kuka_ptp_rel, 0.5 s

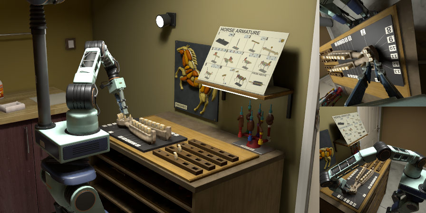R joints -51 61 -4 55 -16 85 52, 463 368 104, 2 -48 -88, -2 88 -48, 13. Torso joints 407. Base. Camera -711 -1538 767, 57 77 -27, 80 -60 1

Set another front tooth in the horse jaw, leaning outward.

GRIP(22.1)
